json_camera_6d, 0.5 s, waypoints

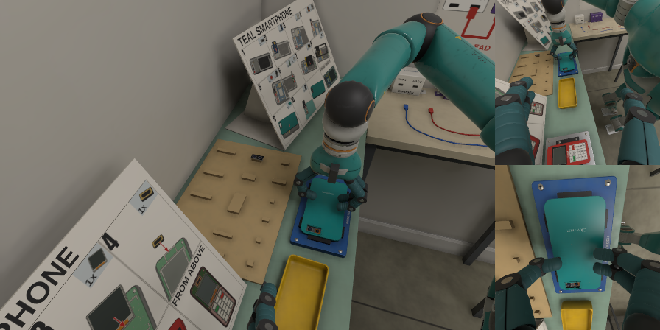R 163 76 650, 2 73 68, 95 20 -24, 41, tips 0 -29 129, 12 28 130, -12 29 130. L 79 167 287, 37 -17 91, 87 40 -28, 126, tips 0 75 145, 12 -74 147, -12 -74 147. Camera 536, -2 -73 -68
{"right": {"position": [0.163, 0.076, 0.650], "rotation": [0.316, -0.650, 0.691, 0.949, 0.202, -0.243], "gripper": 0.041, "thumb": [0.000, -0.029, 0.129], "index": [0.012, 0.028, 0.130], "middle": [-0.012, 0.029, 0.130]}, "left": {"position": [0.079, 0.167, 0.287], "rotation": [0.317, -0.901, -0.297, 0.871, 0.400, -0.283], "gripper": 0.126, "thumb": [0.000, 0.075, 0.145], "index": [0.012, -0.074, 0.147], "middle": [-0.012, -0.074, 0.147]}}

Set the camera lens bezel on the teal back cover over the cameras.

{"right": {"position": [0.133, 0.035, 0.666], "rotation": [0.044, -0.681, 0.731, 0.999, 0.016, -0.046], "gripper": 0.025, "thumb": [0.000, -0.023, 0.129], "index": [0.012, 0.018, 0.130], "middle": [-0.012, 0.019, 0.130]}, "left": {"position": [0.079, 0.167, 0.287], "rotation": [0.317, -0.901, -0.297, 0.871, 0.400, -0.283], "gripper": 0.126, "thumb": [0.000, 0.075, 0.145], "index": [0.012, -0.074, 0.147], "middle": [-0.012, -0.074, 0.147]}}
